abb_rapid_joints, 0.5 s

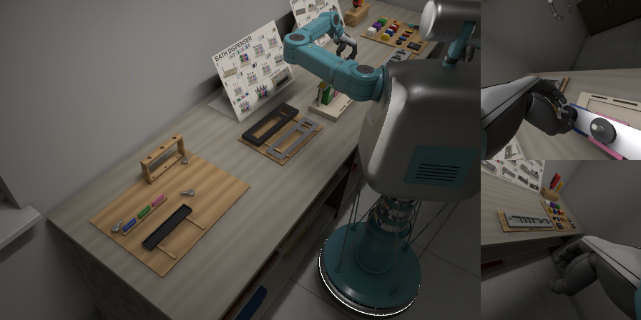R joints 115 59 -104 119 -116 68 -114, 519 -251 224, 0 0 -100, 100 -1 0, 35, tips 15 22 124, 24 72 125, 7 72 125. L joints 93 50 -87 83 108 -58 -37, 567 224 172, 1 0 -100, -44 90 0, 34, tips 15 -22 124, 24 -72 125, 6 -71 125. Torso joints 291. Base. Camera -1045 505 1139, 69 8 -72, 12 -99 1
T_ROB_R: MoveAbsJ [114.6,59.2,-104.3,118.5,-116.0,68.5,-113.8], vmax, fine, tool0;
T_ROB_R: g_MoveTo 35.1;
T_ROB_R: Set_thumb [14.7,21.6,124.0];
T_ROB_R: Set_index [24.1,71.6,125.5];
T_ROB_R: Set_middle [6.6,71.9,124.9];
T_ROB_L: MoveAbsJ [93.3,50.1,-87.1,83.4,108.3,-57.5,-37.3], vmax, fine, tool0;
T_ROB_L: g_MoveTo 34.5;
T_ROB_L: Set_thumb [15.2,-22.0,124.2];
T_ROB_L: Set_index [24.0,-71.7,125.1];
T_ROB_L: Set_middle [6.3,-71.3,124.8];
Set_torso [291.1];
Set_base [0.0,0.0,0.0];

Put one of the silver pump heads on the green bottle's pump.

T_ROB_R: g_MoveTo 35.4;
T_ROB_R: Set_thumb [14.8,21.7,124.0];
T_ROB_R: Set_index [24.5,72.0,125.5];
T_ROB_R: Set_middle [6.7,71.9,124.8];
T_ROB_L: MoveAbsJ [99.1,48.1,-86.4,78.2,103.9,-60.2,-24.3], vmax, fine, tool0;
T_ROB_L: g_MoveTo 34.8;
T_ROB_L: Set_thumb [15.0,-22.2,124.2];
T_ROB_L: Set_index [24.1,-71.8,125.1];
T_ROB_L: Set_middle [6.2,-71.2,124.9];
